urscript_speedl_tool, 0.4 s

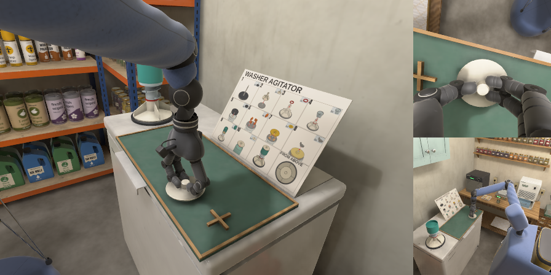R -41 425 532, 0 100 1, -69 -1 72, 14, tips 0 -21 158, 15 15 160, -15 17 160. Base. Camera 453, 2 46 89, 100 -4 0

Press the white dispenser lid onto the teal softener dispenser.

speedl(in_tool([-0.057, 0.130, -0.142, 0.00, 0.00, 0.00]), a=5)
rq_move(255)
set_thumb([0.000, 0.000, 0.000])
set_index([0.000, 0.000, 0.000])
set_middle([0.000, 0.000, 0.000])
set_base([0.000, 0.000, 0.000])
